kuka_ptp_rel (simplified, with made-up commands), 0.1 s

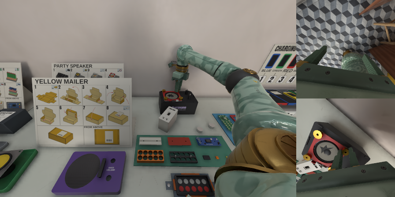R joints 106 76 -83 67 129 -122 27, 487 -611 935, 1 1 -100, 9 -100 -1, 20. L joints 46 66 -71 113 78 -81 83, 380 327 640, 0 -1 -100, 17 -99 1, 110. Torso joints 217. Base. Head -44 34. Camera 185 -61 1269, 60 -58 -56, -69 -72 0

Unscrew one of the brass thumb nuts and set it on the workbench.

R: PTP_REL {A1 -1.26, A2 0.02, A3 1.73, A4 0.21, A5 -0.29, A6 -0.53, A7 -11.77}
R: GRIP(13.8)
